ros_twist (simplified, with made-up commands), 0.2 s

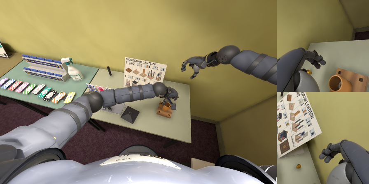R 575 -280 291, 0 0 -100, 87 50 0, 55, tips 15 12 124, 24 82 126, 7 82 125, -10 40 66, -21 39 59. L 458 -189 146, 2 -2 -100, -50 86 -3, 69, tips 15 -4 125, 24 -89 126, 6 -89 125, -10 -40 62, -22 -40 55. Base. Camera 121 2 757, 55 2 -84, 4 -100 0

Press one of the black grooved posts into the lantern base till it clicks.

right_twist: {linear: {x: 0.000, y: 0.000, z: 0.000}, angular: {x: 0.00, y: 0.00, z: 0.00}}
right_gripper: {position: 0.055}
right_thumb: {thumb_x: 0.000, thumb_y: 0.000, thumb_z: 0.000}
right_index: {index_x: 0.000, index_y: 0.000, index_z: 0.000}
right_middle: {middle_x: 0.000, middle_y: 0.000, middle_z: 0.000}
right_ring: {ring_x: 0.000, ring_y: 0.000, ring_z: 0.000}
right_little: {little_x: 0.000, little_y: 0.000, little_z: 0.000}
left_twist: {linear: {x: 0.001, y: 0.000, z: 0.025}, angular: {x: 0.00, y: 0.00, z: 0.00}}
left_gripper: {position: 0.070}
left_thumb: {thumb_x: 0.000, thumb_y: 0.000, thumb_z: 0.000}
left_index: {index_x: 0.000, index_y: 0.000, index_z: 0.000}
left_middle: {middle_x: 0.000, middle_y: 0.000, middle_z: 0.000}
left_ring: {ring_x: 0.000, ring_y: 0.001, ring_z: 0.007}
left_little: {little_x: 0.002, little_y: 0.001, little_z: 0.009}
cmd_vel: {linear: {x: 0.000, y: 0.000}, angular: {z: 0.00}}
